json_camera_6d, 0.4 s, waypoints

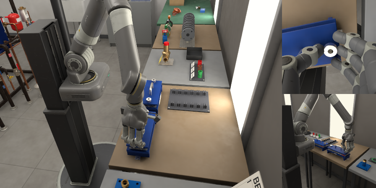R -13 189 949, 5 82 58, -43 54 -73, 23, tips 0 -21 175, 30 15 176, 0 25 178, -30 16 176. Base. Camera 1647, -5 -82 -58
{"arm": {"position": [-0.013, 0.189, 0.949], "rotation": [0.904, 0.208, -0.374, -0.425, 0.539, -0.727], "gripper": 0.023, "thumb": [0.000, -0.021, 0.175], "index": [0.030, 0.015, 0.176], "middle": [0.000, 0.025, 0.178], "ring": [-0.030, 0.016, 0.176]}, "base": [0.000, 0.000, 0.000]}

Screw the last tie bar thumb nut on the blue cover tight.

{"arm": {"position": [-0.012, 0.191, 0.948], "rotation": [0.188, 0.555, -0.810, -0.981, 0.153, -0.122], "gripper": 0.008, "thumb": [0.000, -0.017, 0.174], "index": [0.030, 0.017, 0.176], "middle": [0.000, 0.016, 0.176], "ring": [-0.030, 0.018, 0.177]}, "base": [0.000, 0.000, 0.000]}
